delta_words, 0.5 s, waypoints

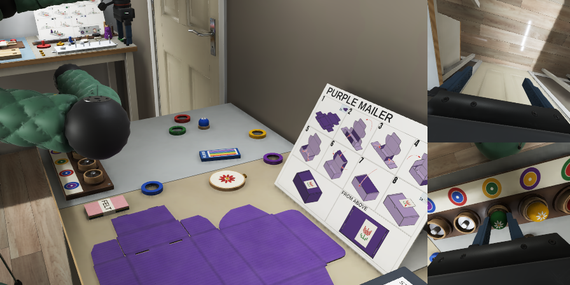R -406 597 1240, 0 100 0, -44 0 90, 34. L -363 415 1862, 0 100 0, -44 0 90, 110. Base. Camera 647, -1 43 90, 100 1 0

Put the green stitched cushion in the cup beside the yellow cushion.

R right 0 tipaway 0 open 15 L right 0 tipaway 0 B500500500
